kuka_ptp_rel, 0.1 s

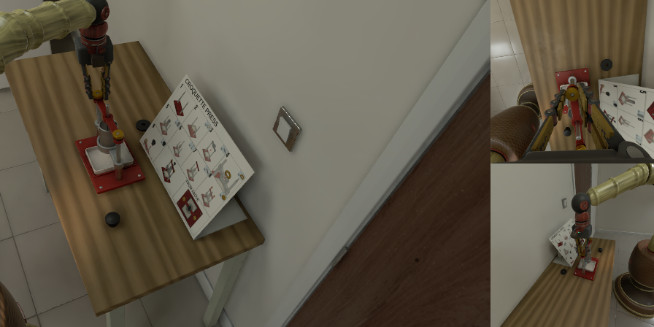R joints -30 24 17 64 0 75 134, 620 348 1013, 0 0 -100, 97 -24 0, 27. Torso joints 82. Base. Camera 203 -582 1944, 52 40 -75, 77 -61 20

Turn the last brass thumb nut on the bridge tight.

PTP_REL {A1 -0.01, A2 -0.22, A3 0.11, A4 0.21, A5 0.00, A6 -0.35, A7 5.31}
GRIP(18.0)
